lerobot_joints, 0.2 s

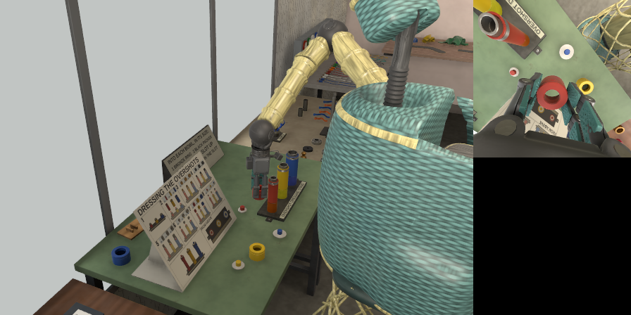R joints 115 39 47 134 -95 -57 -132, 506 -124 195, 1 1 -100, -66 75 0, 47. Torso joints 832. Base. Camera -238 1031 1064, 52 -71 -47, -81 -59 0
{"j1.pos": 115.1, "j2.pos": 39.3, "j3.pos": 46.8, "j4.pos": 134.5, "j5.pos": -94.8, "j6.pos": -57.4, "j7.pos": -131.6, "grip.pos": 42, "t1.pos": 831.7, "forward.pos": 0.0, "left.pos": 0.0, "turn_left.pos": 0.0}

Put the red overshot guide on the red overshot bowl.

{"j1.pos": 118.8, "j2.pos": 45.6, "j3.pos": 44.3, "j4.pos": 134.8, "j5.pos": -92.5, "j6.pos": -59.5, "j7.pos": -141.0, "grip.pos": 34, "t1.pos": 831.6, "forward.pos": 0.0, "left.pos": 0.0, "turn_left.pos": 0.0}
